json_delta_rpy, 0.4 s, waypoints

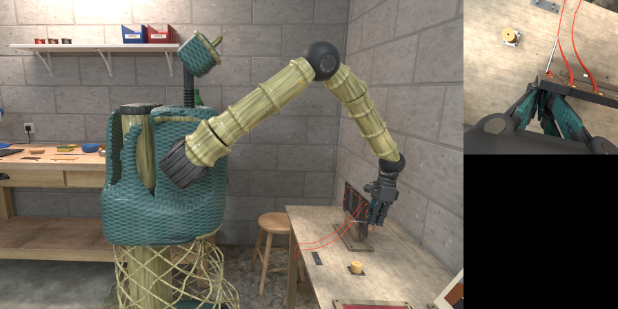R 766 -65 843, -15 0 -99, 1 100 0, 3. Base. Camera 260 -1124 1326, -4 98 -22, 100 4 0

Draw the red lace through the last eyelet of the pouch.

{"arm": {"position": {"x": -1.6, "y": 0.6, "z": -0.3}, "grip": 0.13}, "base": {"forward": -0.1, "left": 0.0, "turn_left": 0.0}}
